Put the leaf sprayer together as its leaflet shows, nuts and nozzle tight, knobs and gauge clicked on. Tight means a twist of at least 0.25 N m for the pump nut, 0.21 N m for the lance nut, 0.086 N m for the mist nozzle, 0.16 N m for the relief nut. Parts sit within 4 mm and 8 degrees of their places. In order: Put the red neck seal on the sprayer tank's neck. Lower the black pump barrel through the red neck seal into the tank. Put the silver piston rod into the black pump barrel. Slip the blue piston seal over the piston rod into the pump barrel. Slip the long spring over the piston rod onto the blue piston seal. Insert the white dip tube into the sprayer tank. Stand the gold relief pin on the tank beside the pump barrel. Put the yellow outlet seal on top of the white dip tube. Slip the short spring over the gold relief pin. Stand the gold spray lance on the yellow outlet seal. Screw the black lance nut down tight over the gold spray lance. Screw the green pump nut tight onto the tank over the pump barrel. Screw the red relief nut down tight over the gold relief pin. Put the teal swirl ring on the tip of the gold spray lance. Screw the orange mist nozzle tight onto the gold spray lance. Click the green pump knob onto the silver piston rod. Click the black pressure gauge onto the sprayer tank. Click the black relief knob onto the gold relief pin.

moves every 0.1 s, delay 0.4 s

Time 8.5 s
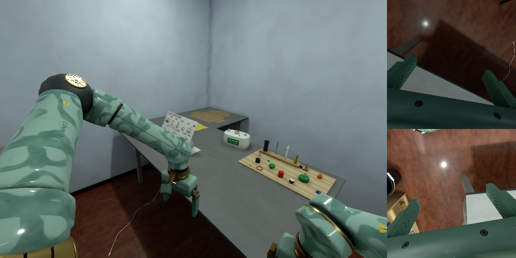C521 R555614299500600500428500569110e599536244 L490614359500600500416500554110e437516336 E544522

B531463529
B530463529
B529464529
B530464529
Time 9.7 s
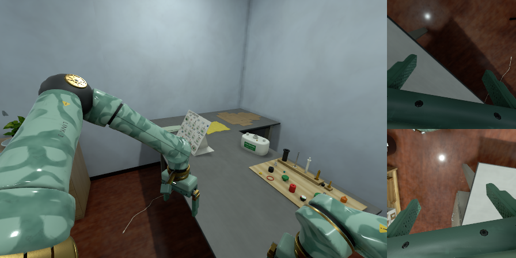C521 R555614298500600500428500569110e598536244 L490614359500600500416500554110e437516336 E544522

B522472522
B521474520
B521475520
B520476519
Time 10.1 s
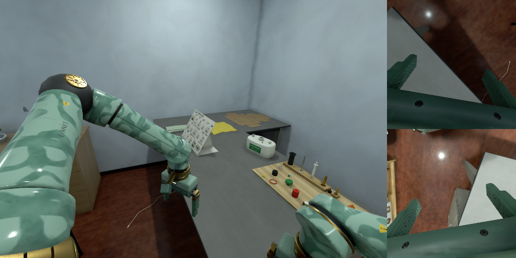C521 R555614298500600500428500569110e598536244 L490614359500600500416500554110e436516336 E544522

B518477517
B516479516
B515481515
B514483513
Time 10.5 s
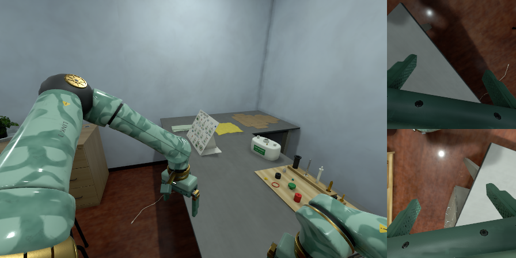C521 R555614298500600500428500569110e598536244 L490614359500600500416500554110e436516337 E544522

B513485512
B511487511
B509488510
B508489508
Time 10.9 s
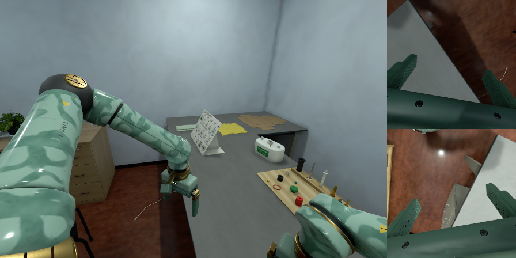C521 R555614299500600500428500569110e597536244 L490614359500600500416500554110e436516337 E544522

B507491506
B505494505
B503496504
B502498502
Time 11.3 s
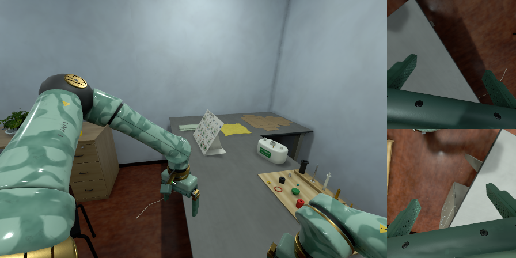C521 R555614298500600500428500569110e597536243 L490614359500600500416500554110e436516337 E544522

hold
B501499500
hold
B502498501
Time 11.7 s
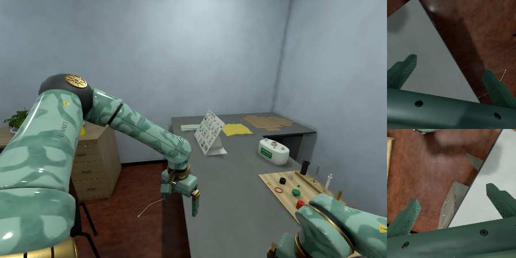C521 R555614298500600500428500569110e596536243 L490614359500600500416500554110e436516337 E544522

B503497501
B504497501
B504497501
B505496502
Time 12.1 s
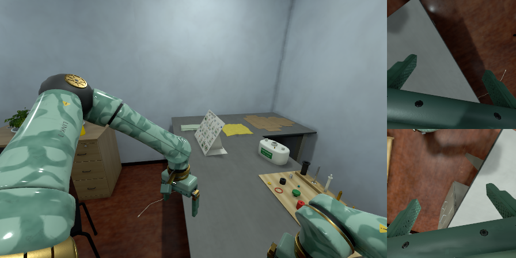C521 R555614298500600500428500569110e596536243 L490614359500600500416500554110e436516337 E544522

B506495502
B506494502
B507494503
B507494503
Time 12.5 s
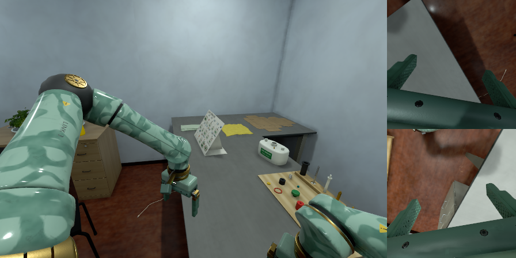C521 R555614298500600500428500569110e596536243 L490614359500600500416500554110e436516337 E544522

B507494503
B508493503
B508493502
B508493502
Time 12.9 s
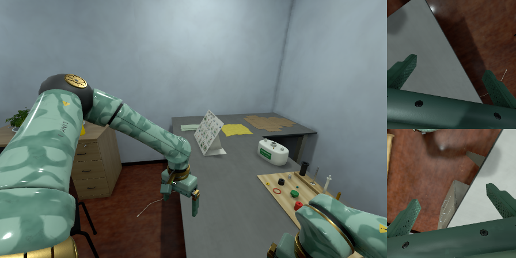C521 R555614299500600500428500569110e597536243 L490614359500600500416500554110e436516337 E544522

B508493503
B508493503
B508493503
B508494503
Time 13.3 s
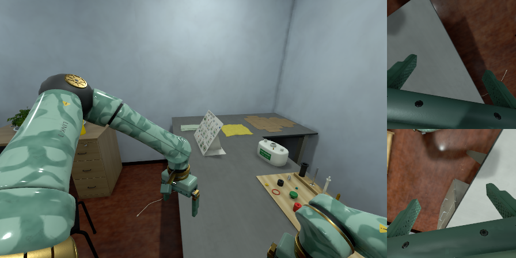C521 R555614298500600500428500569110e597536243 L490614359500600500416500554110e436516337 E544522

B508494503
B507494502
B506494502
B506495502
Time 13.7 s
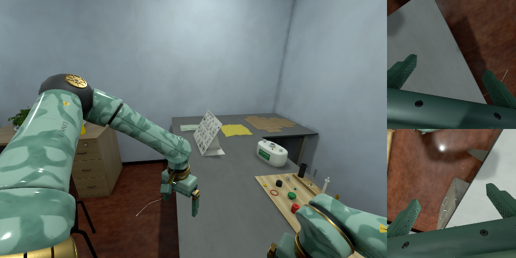C521 R555614298500600500428500569110e597536243 L490614359500600500416500554110e436516337 E544522

B506496502
B505496502
B504496502
B503497501
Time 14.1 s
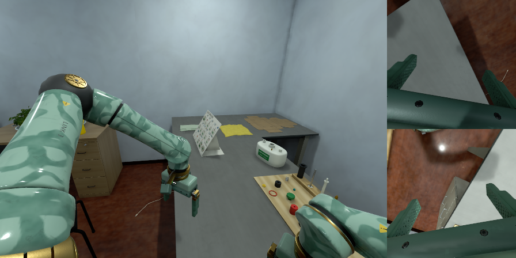C521 R555614298500600500428500569110e597536243 L490614359500600500416500554110e436516337 E544522

B503498501
hold
B501499500
hold
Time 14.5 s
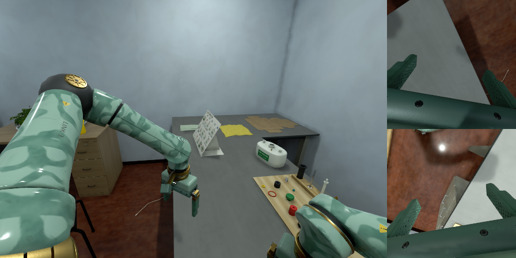C521 R555614298500600500428500569110e596536243 L490614359500600500416500554110e436516337 E544522

hold
hold
hold
hold
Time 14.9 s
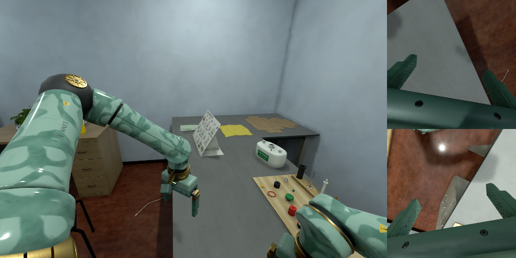C521 R555614298500600500428500569110e596536243 L490614359500600500416500554110e436516337 E544522

hold
hold
hold
hold
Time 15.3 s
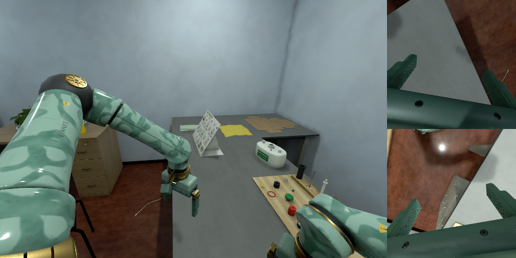C521 R555614298500600500428500569110e596536243 L490614359500600500416500554110e436516337 E544522

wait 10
B500500502
B502502508
B505505519
B508508531
B511511542
B514513550
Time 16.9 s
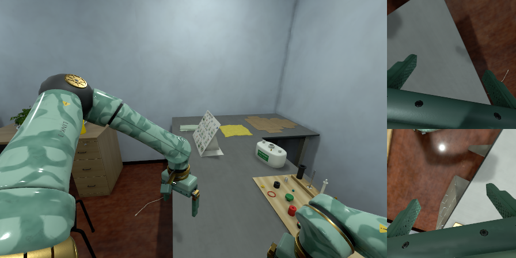C521 R555614299500600500428500569110e596536244 L490614359500600500416500554110e435516337 E544522

B516515559
B517518567
B518519572
B519520575
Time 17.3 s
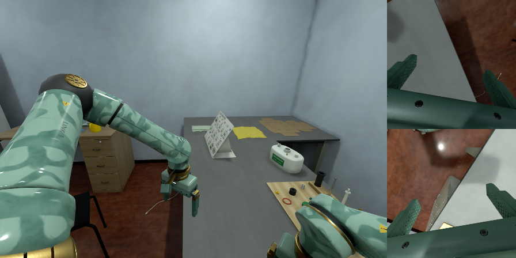C521 R555614298500600500428500569110e596536247 L490614359500600500416500554110e433516337 E544522

B520521578
B520521578
B519520576
B518519572
